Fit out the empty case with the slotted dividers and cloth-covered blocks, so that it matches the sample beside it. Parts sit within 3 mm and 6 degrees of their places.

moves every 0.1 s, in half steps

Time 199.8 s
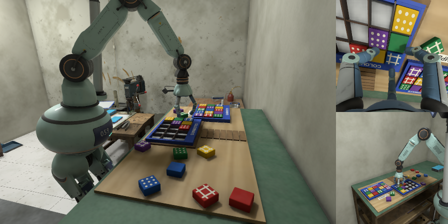C517 R516571486501600499559500581065t500460647i535520647m465520646e463441473

R504502598500534500500
R504502598500532500500
R504506592502530500500
R504516572502526500500
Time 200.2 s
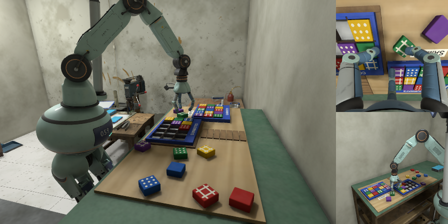C517 R516572507500600499577500564065t500460647i535520647m465520646e464444484

R502522544502518500500
R500520518502510500500
R500512504
R500506500
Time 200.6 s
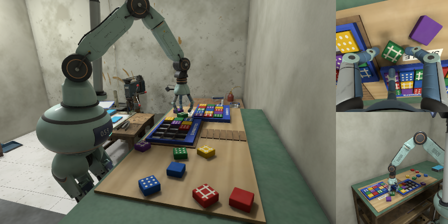C517 R516576513500600500582500557065t500460647i535520647m465520646e466447487

hold
R500500500
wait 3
R500506500
R500514502
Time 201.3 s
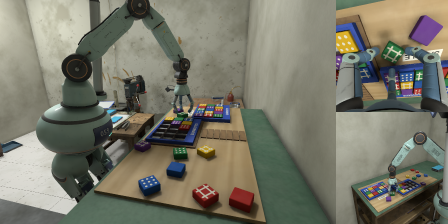C517 R516576513500600500582500557065t500460647i535520647m465520646e466448487

R500520502
R500522500
R500520500500502500500
R500514500
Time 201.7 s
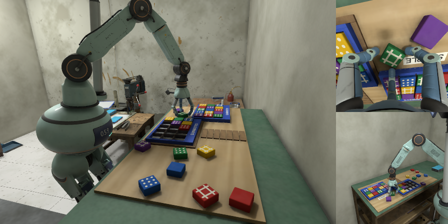C517 R516580513500600500582500557065t500460647i535520647m465520646e468450488

hold
hold
hold
Rt500512500i490494500m510494500
hold
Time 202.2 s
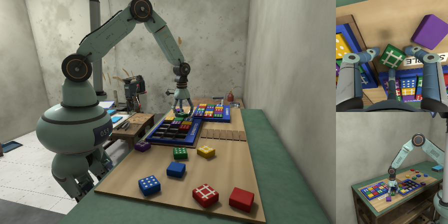C517 R516582513500600500583500556060t500462647i534519647m466519646e469451489

Rt500506500i491495500m509495500
Rt500501499i497499499m502500499
Rt500507497i489495496m510495496
Rt500514495i482491493m518491493
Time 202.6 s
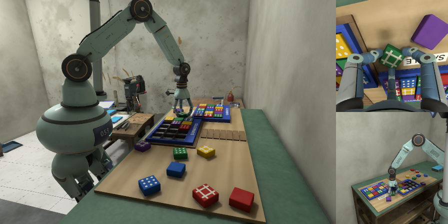C517 R516582513500600500583500556050t500469646i530516647m470516647e469451489

Rt500517494i478488491m522488491
hold
Ri478489491
hold
Rt500514495
hold
R500496500
R500488500
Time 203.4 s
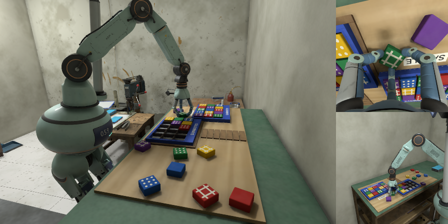C517 R516581513500600500583500556047t500471646i529516646m471516646e469451488

R500472498500498500500m522490492
R498450498500494500500
R488442482500488500500
R474452454500478500500
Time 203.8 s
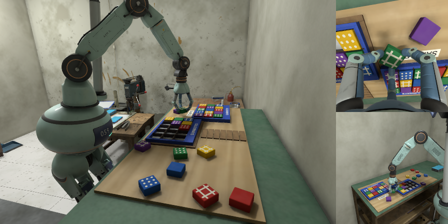C517 R515572511500600500580500560047t500471646i529516646m471516646e464444486

R462470430500470500500
R450486414500466500500
R446496408498464500500
R446498406498464500500
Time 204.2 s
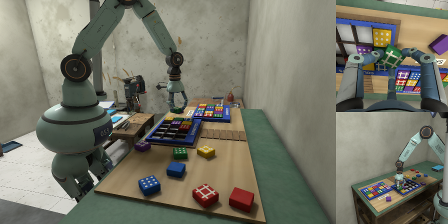C517 R507568496501600500565499576047t500471646i529516646m471516646e457436476

R446500406500464502500
R444500406500464502500
R448506412498466500500
R454514422498468500500
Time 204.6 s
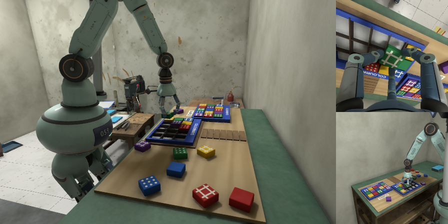C517 R494569473501600500540499592047t500471646i529516646m471516646e451431467

R466526444498476500500
R484534472498486500500i477490491m522490491
R496530492
R500516500500498502500
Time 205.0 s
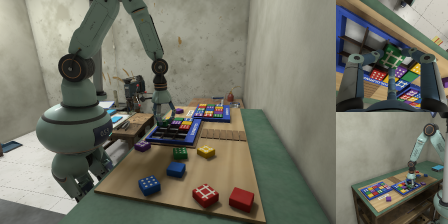C517 R490575465501600500528500596047t500471646i529516646m471516646e454433463

R500504500
hold
hold
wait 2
Rm523491491
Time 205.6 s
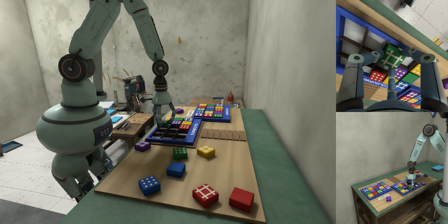C517 R490576465500600500528500596047t500471646i529516646m471516646e455434463

hold
hold
R500502500
R500504500
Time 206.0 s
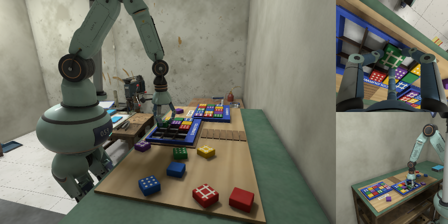C517 R490576465500600500528500596047t500471646i529516646m471516646e455434463

R500508500
R500510500
R502508500500502498500
R500508500
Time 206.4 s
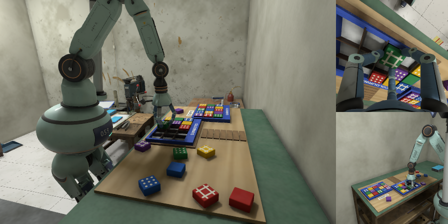C517 R490578465501600500529500596047t500471646i529516646m471516646e456435463

R498510500500500500500
R500510500
R502506500i477491490m523491491
hold
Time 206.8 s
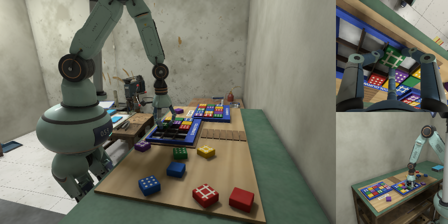C517 R490579465501600500528500596047t500471646i529516646m471517646e458436463

hold
Rt500507498i488495497m512495497
Rt500499500i500500501m500499500
Rt500498500i502501500m498501500
Rt500496500i503502500m497502500
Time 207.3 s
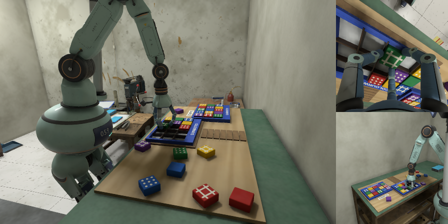C517 R490579465501600500528500596051t500470646i530517647m469517647e458436463

Rt500490500i507504500m494504500
Ri507504500m494505500
Ri507504500m497502500
Ri505504500m501500500
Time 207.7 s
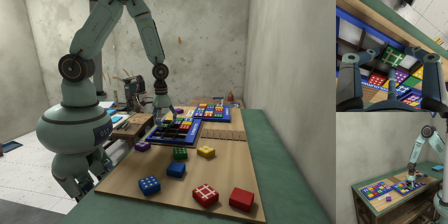C517 R490579465501600500528500596066t500460646i536520646m463521647e458436463

R500496500
R500492500m501499500
R500482496i498499500
R500466490i497498500
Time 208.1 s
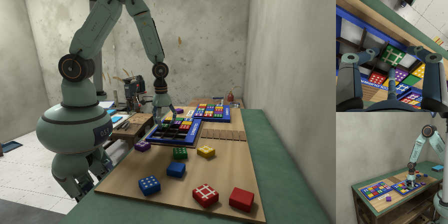C517 R490577465501600500528500596068t500460646i539523646m465520647e456435463

R504462466500502500500
R508472430i498498500
R512486404500502500500
R514494394500504502500i499499500
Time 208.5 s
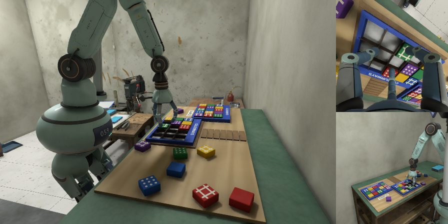C517 R491571455501600500529499596066t500460646i536521647m465520647e451432456

R514500388
R512502390498502500500
R512500388498504500500
R514500388
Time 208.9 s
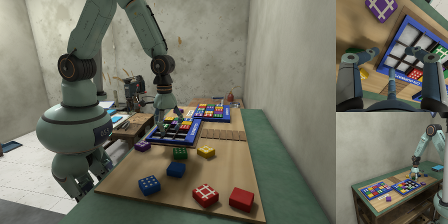C517 R495571427500600501532499595065t500460646i536520647m465520647e452435445

R514500390498502500500
R514500390498504500500
R512500392
R512500390498504500500
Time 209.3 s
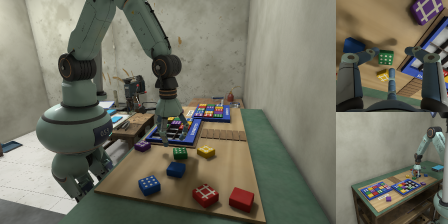C517 R498571403500600500534500594065t500460646i536520647m465520647e454440434

R514502390
R514506394498502500500
R510514416500502500500
R506524446500502500500
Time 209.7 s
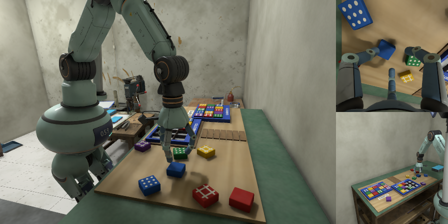C517 R501572381500600501536500593065t500460646i536520647m465520647e455449422

R502522476
R500514492
hold
hold
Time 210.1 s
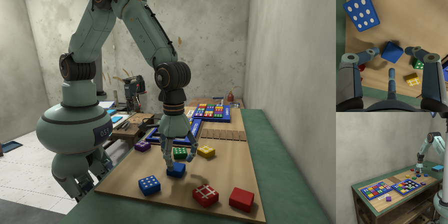C517 R501576378500600500537500593065t500460646i536520647m465520647e456452420

hold
hold
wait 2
R502506500
R502512498
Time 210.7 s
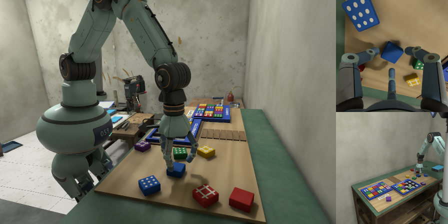C517 R501576378500600500537500593065t500460646i536520647m465520647e457452420

R502520498
R500522500
R500518500
R498514500
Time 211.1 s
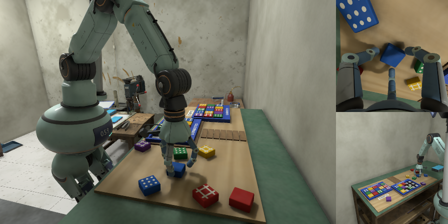C517 R502580378500600500537500593065t500460646i536520647m465520647e458455418

hold
R500502500
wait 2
Rt500505500i495497500m505497500
Rt500511500i490494500m511494500
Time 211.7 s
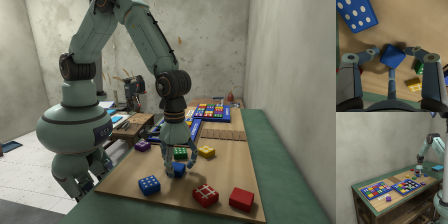C517 R502581378500600500537500593063t500461646i535520647m465520647e458455418

R500502500t500511500i490494500
Rt500503500i495498499m505498499
Rt500504498i489495496m511495496
Rt500510495i481490492m519490492
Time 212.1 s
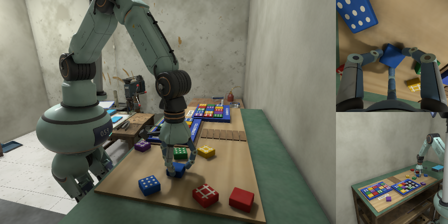C517 R502581378500600500537500593050t500469646i530516647m470516647e458455418

Rt500512495i480490492m520490491
hold
Rm519491492
hold
R500498500
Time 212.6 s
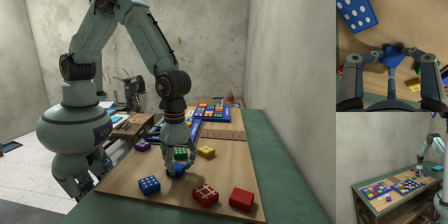C517 R502581378500600500537500593048t500470645i530515646m471515646e458455418

R500492500
R500482502
R500460502
R500444508500498500500
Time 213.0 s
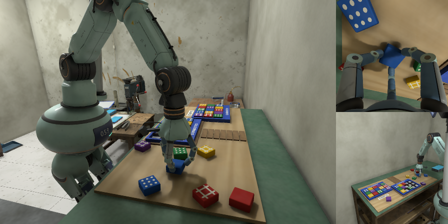C517 R502577378500600500537500593048t500470645i530515646m471515646e457452420

R500446532
R502460560500498500500
R504476584500498500500
R502492596500496500500
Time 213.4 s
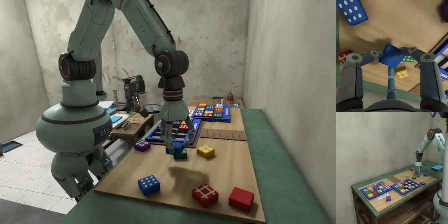C517 R502568390501600500535500594048t500470645i530515646m471515646e454444428

R502500600
R504500602500498500500
R502500604502496500500i480492492m519492493
R502500604
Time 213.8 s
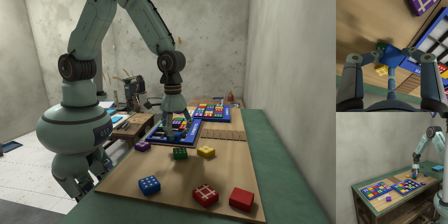C517 R502568412501600499533500595048t500470645i530515646m471515646e454438439

R502500604500498500500
R502500602500496500500
R502500602
R504500602502498500500
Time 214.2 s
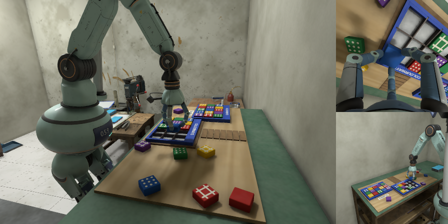C517 R502568435501600499531501595047t500470645i530515646m471515646e453435450

R504500602502496500500
R502502600
R502512588
R502522572502498500500
